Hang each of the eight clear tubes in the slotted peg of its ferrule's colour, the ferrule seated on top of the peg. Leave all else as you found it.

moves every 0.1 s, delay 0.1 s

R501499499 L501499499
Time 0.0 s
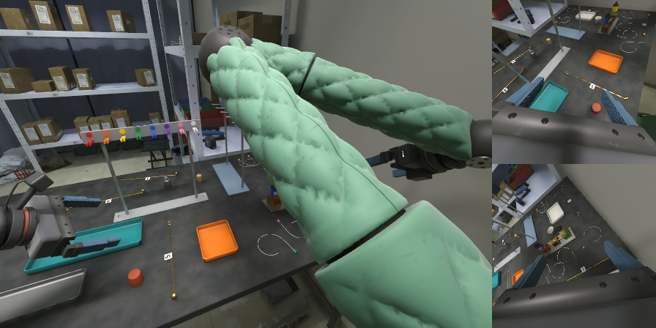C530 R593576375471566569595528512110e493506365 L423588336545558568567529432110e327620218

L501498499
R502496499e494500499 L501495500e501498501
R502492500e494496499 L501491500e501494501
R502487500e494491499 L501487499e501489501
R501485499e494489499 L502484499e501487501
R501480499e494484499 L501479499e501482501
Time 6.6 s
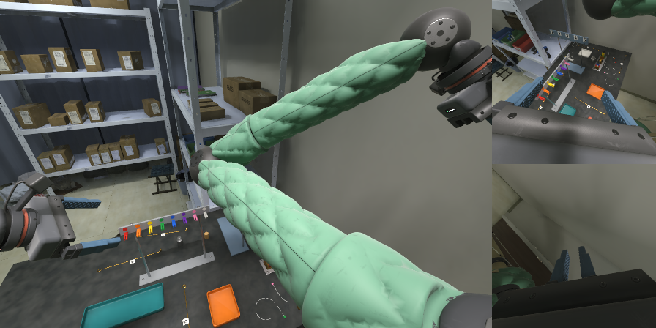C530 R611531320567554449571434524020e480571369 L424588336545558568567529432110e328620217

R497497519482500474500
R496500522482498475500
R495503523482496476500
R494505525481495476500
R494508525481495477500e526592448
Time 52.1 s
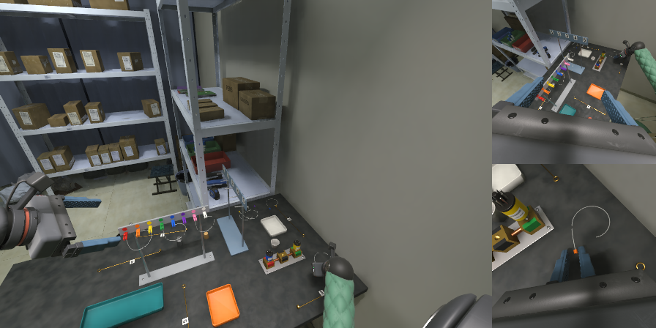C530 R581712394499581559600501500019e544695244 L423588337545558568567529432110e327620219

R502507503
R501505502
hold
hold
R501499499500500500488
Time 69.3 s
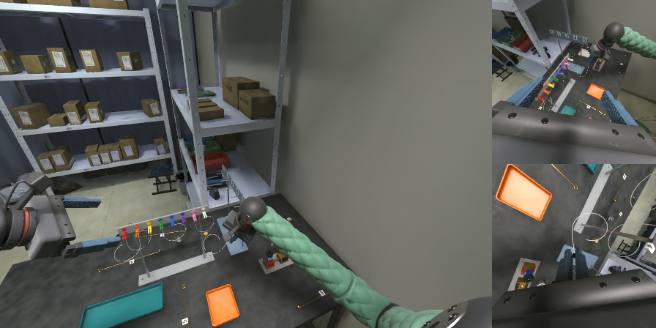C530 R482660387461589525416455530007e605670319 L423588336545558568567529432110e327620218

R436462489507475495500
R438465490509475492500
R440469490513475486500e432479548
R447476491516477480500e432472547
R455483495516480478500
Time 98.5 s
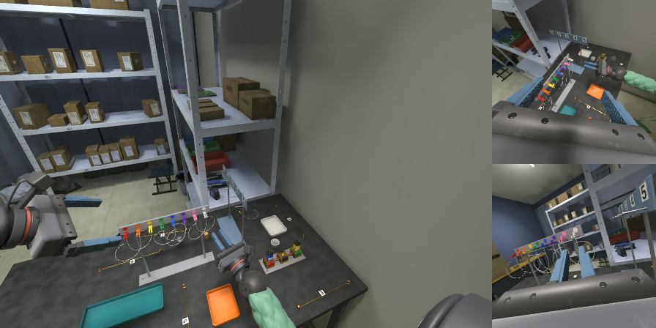C530 R477653388439477576576510564019e578694245 L423588337545558568567529432110e328621219

R564527523494502489500
R561523529493502488500
R557520538491502487500
R552519545490502486500e497503523
R544518554489501486500e490505538
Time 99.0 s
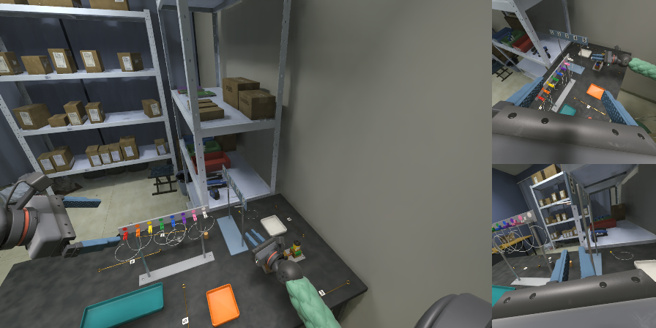C530 R507666403439499579579501561019e598689249 L423588337545558568567529432110e327620219

R535519559487499485500
R525516563487498485500
R519516567486497485500e503491579
R510516568486496486500e503484585
R504516567486496487500e500479587
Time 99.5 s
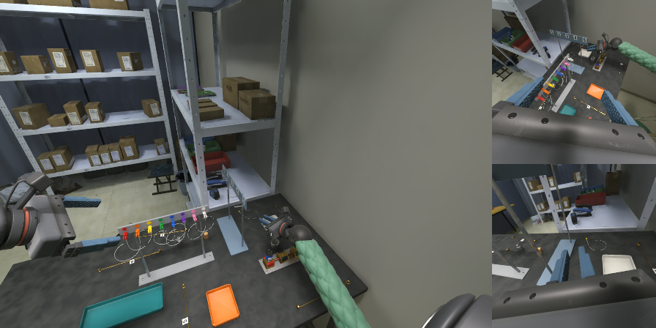C530 R521675435440532573576495564019e599687275 L423588337545558568567529432110e327620218

R495518565485496488500e489478585
R486520563485497488500e478477583
R474523556486499489500e464479574
R465525548487501491500e454481565
R458528540488503492500e447483555
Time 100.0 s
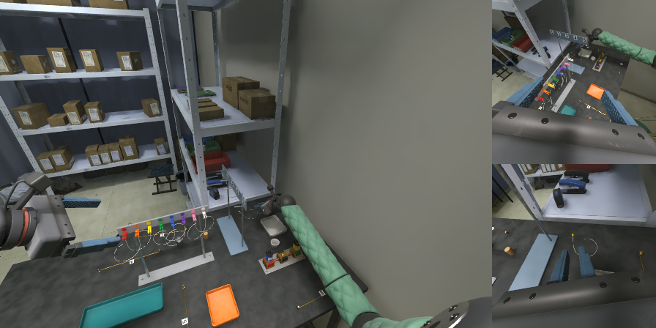C530 R514687466446560559572497569019e592677315 L423588336545558568567529432110e327620217

R457528535490503493500e445484548
R466527525494502496500e455487534
R477526516496502498500e466491522
R489520507
R494512503
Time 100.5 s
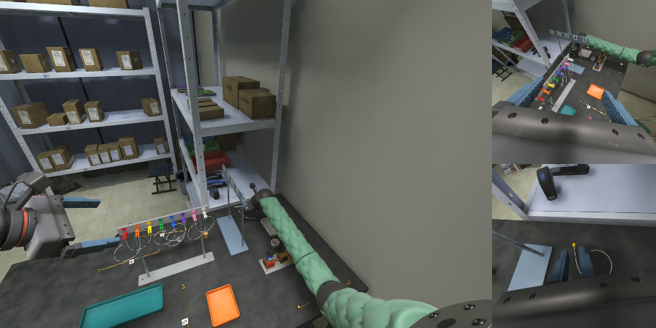C530 R498702481453572552574501567019e572670334 L424588335545558568567529432110e328620217

R498506501
hold
hold
hold
hold
R496504504
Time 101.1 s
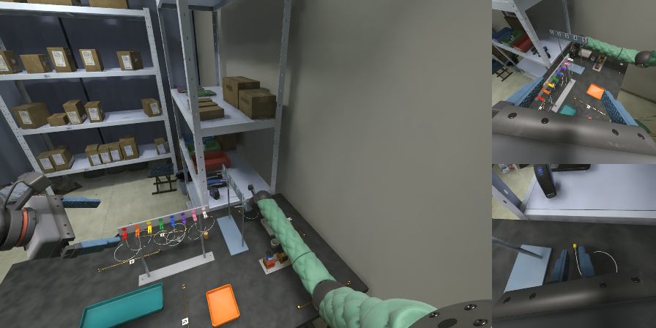C530 R497704482453572552575500566019e569670335 L423588336545558568567529432110e327620217

R492510508500500499500
R488514511500501499500
R488514511
R490512508
R495508506
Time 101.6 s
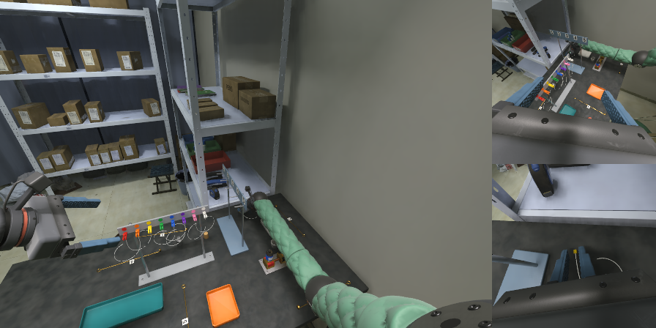C530 R492710486454572552575500566019e563668338 L423588336545558568567529432110e327620217

R497506504
R497506503
R498503501
R500500500
hold
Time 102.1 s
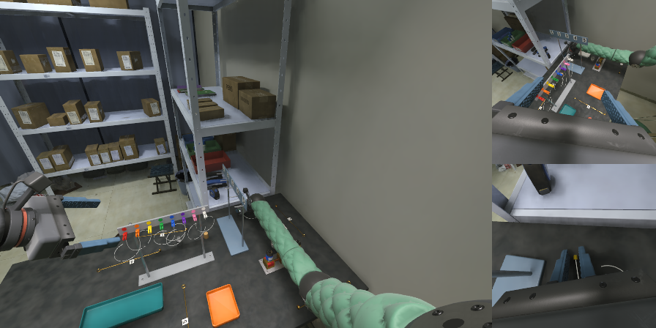C530 R490714488454572552575500566019e559666341 L424588335545558568567529432110e327620217

R501498499500500500488
hold
hold
hold
R500493499
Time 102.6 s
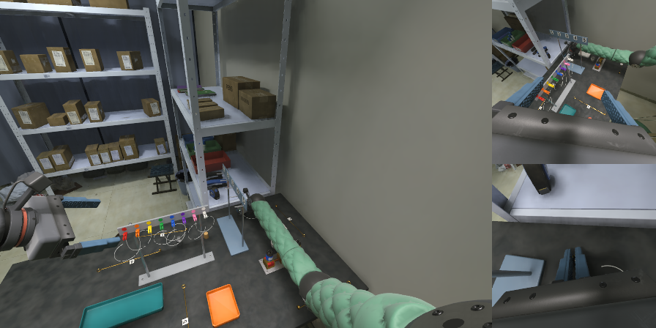C530 R490714488455572552575500566007e559667341 L424588335545558568567529432110e327620217

R501485499500500500497
R503475497500500500505e504496504
R506467493e509497502
R508464490e510499500
R509467490e508499500
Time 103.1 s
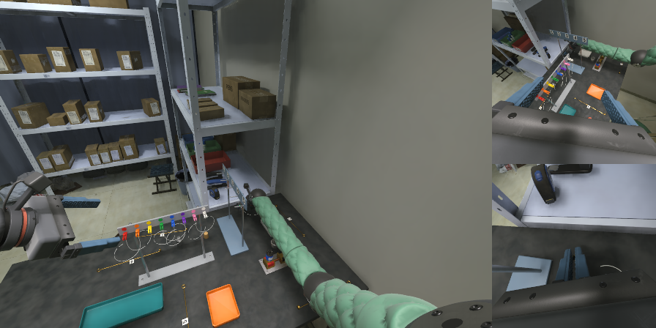C530 R492704487455572552575499566007e563667340 L424588335545558568567529432110e328620217

R506477492e504498501
R503488497
R500497499
hold
hold
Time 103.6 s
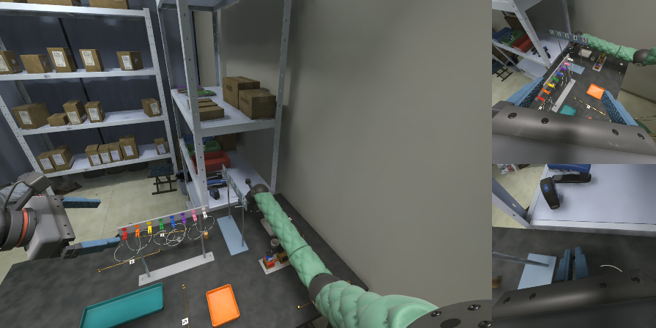C530 R493697485455572552575500566007e566667339 L423588336545558568567529432110e327620217

hold
R504494491505498502500
R507489482510495505500
R510487473515492507500
R512483468518491509500
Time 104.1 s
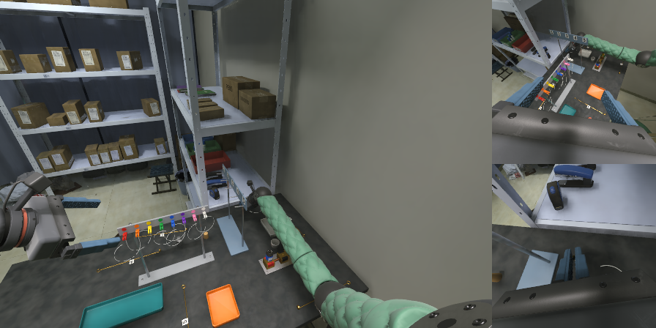C530 R495694480450566556572497569007e570670334 L424588335545558568567529432110e328620217

R513481462521491510500e536517460
R514478458523491511500
R515476455524492511500
R515474453525493510500
R515472450524495509500
